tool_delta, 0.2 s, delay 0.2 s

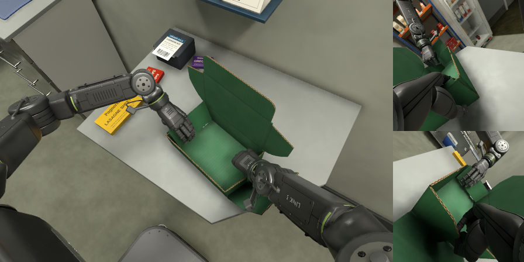R 81 718 237, 15 98 12, -65 0 76, 0, tips 6 26 92, 17 37 90, 6 38 50, -8 36 44, -18 35 43. L -125 718 367, 6 100 -4, -74 7 67, 45, tips 12 -26 104, 17 -80 105, 3 -86 105, -11 -90 102, -23 -87 86. Base. Camera 751, -7 89 46, 100 8 0

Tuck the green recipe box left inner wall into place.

R506500514498504500500t511526482i504486485m500499503r499500502l500500500 L495495505501491502468t503475488i500519500m500510500r500505501l500503501 B500500500
